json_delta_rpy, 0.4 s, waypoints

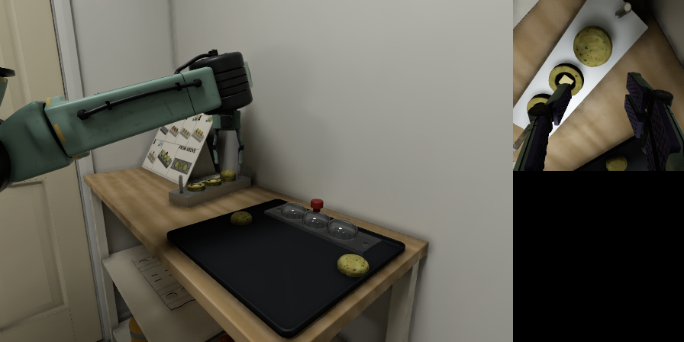R 772 252 113, 1 0 -100, 80 -61 1, 61. Base. Camera 298 -487 281, 60 76 -23, 78 -62 0

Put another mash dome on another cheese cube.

{"arm": {"position": {"x": -65.3, "y": -133.0, "z": -16.2}, "rotation": {"roll": 0.1, "pitch": 0.5, "yaw": 10.1}}}
